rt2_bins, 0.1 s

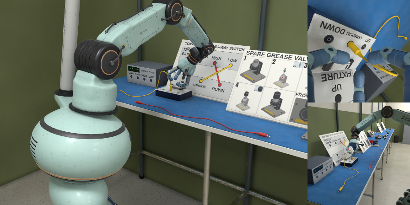R 473 402 87, -36 52 -77, -34 70 63, 30, tips 0 -23 132, 20 11 133, -20 12 133. Base. Camera -330 -1082 513, 40 86 -30, 91 -42 0

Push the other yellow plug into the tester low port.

0 130 125 141 128 128 128 201 128 128 128 128 128 128 128 128 128 128 128 128
